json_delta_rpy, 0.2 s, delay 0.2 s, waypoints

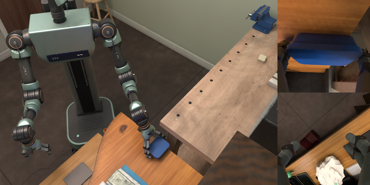R 544 -237 56, 0 0 -100, 0 100 0, 90, tips 0 -57 146, 12 51 147, -12 51 147. L 622 405 25, 47 35 -81, -59 81 0, 126, tips 0 75 146, 12 -74 146, -12 -74 146. Camera 1198 181 1292, -61 13 -78, 21 98 0

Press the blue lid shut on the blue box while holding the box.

{"right": {"position": {"x": -0.2, "y": 0.0, "z": 0.4}, "rotation": {"roll": 0.0, "pitch": -0.1, "yaw": 0.0}, "grip": 0.63, "thumb": {"thumb_x": 0.0, "thumb_y": 2.6, "thumb_z": -0.3}, "index": {"index_x": 0.0, "index_y": -5.4, "index_z": -0.2}, "middle": {"middle_x": 0.0, "middle_y": -5.4, "middle_z": -0.2}}, "left": {"position": {"x": 0.3, "y": 0.6, "z": -0.1}, "rotation": {"roll": 0.0, "pitch": -0.1, "yaw": 0.0}, "grip": 0.88, "thumb": {"thumb_x": 0.0, "thumb_y": -12.0, "thumb_z": 0.0}, "index": {"index_x": 0.0, "index_y": 13.0, "index_z": 1.0}, "middle": {"middle_x": 0.0, "middle_y": 13.0, "middle_z": 1.0}}}
